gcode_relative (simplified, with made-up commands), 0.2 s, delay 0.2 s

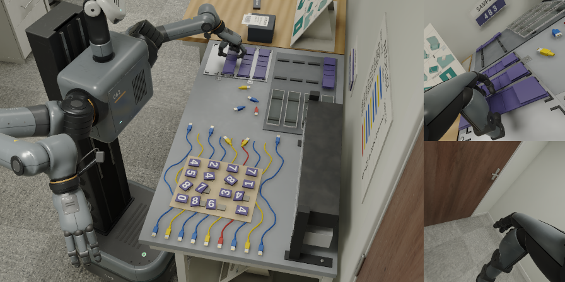R 358 -518 313, 0 0 -100, 71 -71 0, 96, tips 17 -13 122, 29 106 123, 6 107 125, -18 107 121. L 210 602 23, 0 -2 -100, -91 -43 0, 26, tips 17 -18 108, 26 -75 109, 6 -45 64, -14 -43 56. Base. Camera 902 -933 1296, -31 61 -73, 89 45 -1

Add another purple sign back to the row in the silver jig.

T2 G91 G1 X0.1 Y0.0 Z-0.8 A0.0 B0.0 C0.0 S10.5
